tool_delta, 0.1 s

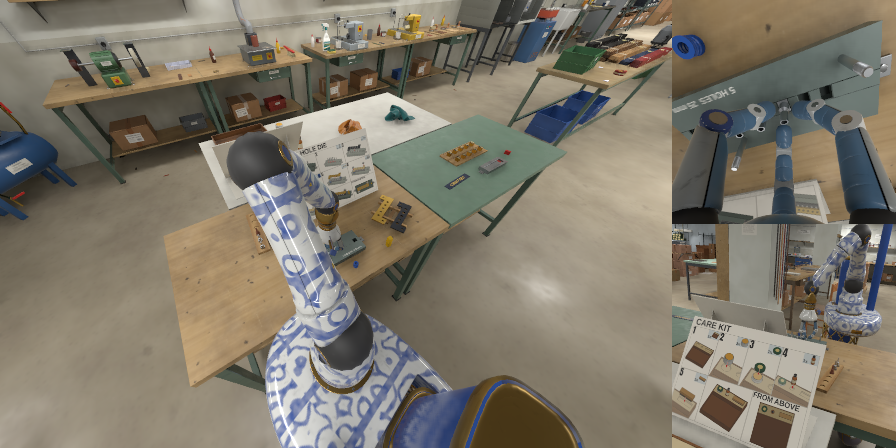R -29 712 477, 0 100 0, -95 0 30, 21, tips 0 -19 146, 16 9 147, -16 9 146. Base. Camera 761, 0 76 65, 100 0 0

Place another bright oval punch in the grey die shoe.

R502515469496492493502t500499500i501501500m499501500
